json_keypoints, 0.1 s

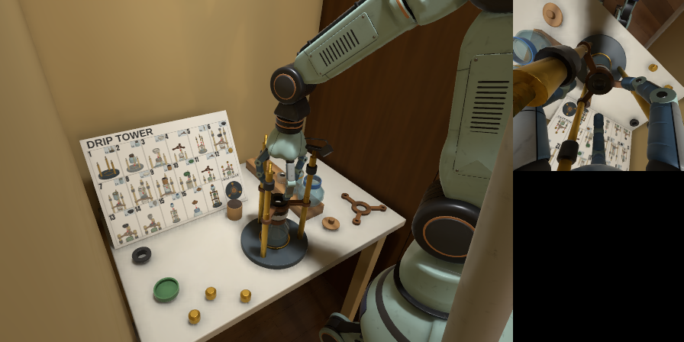R 315 6 213, 1 0 -100, 23 97 0, 75, tips 0 -45 146, 40 23 147, -40 23 147. Base. Camera 15 539 659, 48 -67 -56, -80 -60 4
{"arm": {"points": [313.9, 6.6, 332.6, 304.1, -40.1, 212.6, 325.9, 52.7, 212.6], "thumb": [0.0, -45.2, 146.5], "index": [39.7, 23.0, 146.6], "middle": [-39.6, 23.1, 146.8]}, "base": [0.0, 0.0, 0.000]}

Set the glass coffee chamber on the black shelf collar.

{"arm": {"points": [299.5, -11.8, 379.8, 294.3, -58.5, 259.5, 311.7, 35.4, 260.2], "thumb": [0.0, -45.4, 146.5], "index": [39.7, 23.1, 146.8], "middle": [-39.6, 23.0, 146.9]}}
